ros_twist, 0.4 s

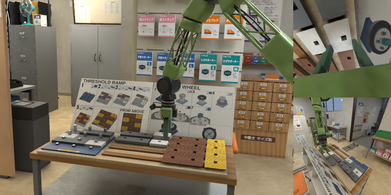R 712 -236 44, 0 0 -100, 1 -100 0, 56. Base. Camera 491 1097 478, 23 -95 -19, -97 -24 3

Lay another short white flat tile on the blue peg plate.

twist: {linear: {x: 0.000, y: 0.000, z: 0.004}, angular: {x: 0.00, y: 0.01, z: 0.00}}
gripper: {position: 0.045}
cmd_vel: {linear: {x: 0.000, y: 0.000}, angular: {z: 0.000}}
